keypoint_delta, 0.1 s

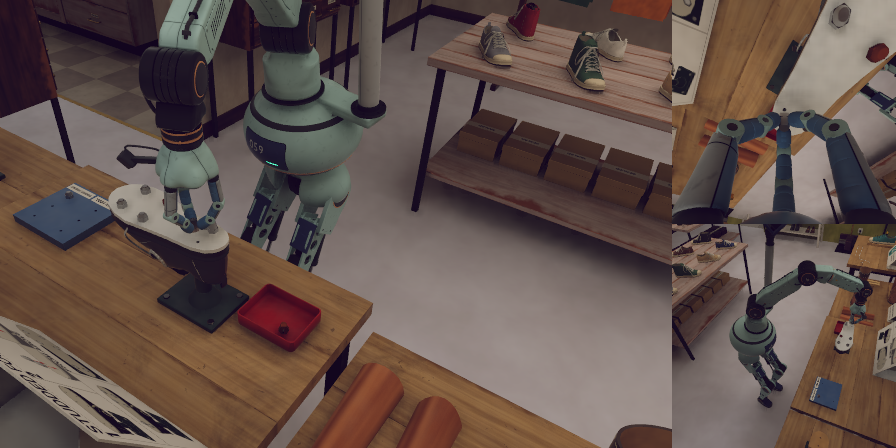R -200 558 704, 1 100 0, 49 -1 87, 10, tips 0 -13 146, 12 7 146, -10 6 146. Base. Camera 1561, 4 61 79, 100 -6 0

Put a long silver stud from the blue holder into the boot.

R501505500505500508495500492t500507497i491493495m510495495 B500500500
